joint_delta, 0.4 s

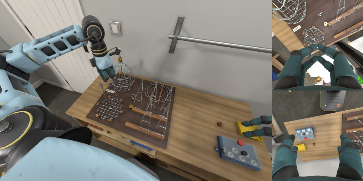R joints 106 71 -86 121 105 -104 -39, 386 -273 349, 0 0 -100, 0 100 0, 112, tips 19 -66 131, 19 66 131, -19 66 131, -19 -66 131. L joints 95 86 -79 123 -81 103 -73, 372 348 317, 1 0 -100, -35 -94 0, 0, tips 19 6 130, 19 -7 130, -19 -6 130, -19 5 130. Torso joints 767. Base. Head 30 50. Camera 120 39 663, 56 32 -77, 50 -87 0

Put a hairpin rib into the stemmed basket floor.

R500500500500500500500500 L481579502465484493173500t500488494i500518490m500516491r500483491 B500500500
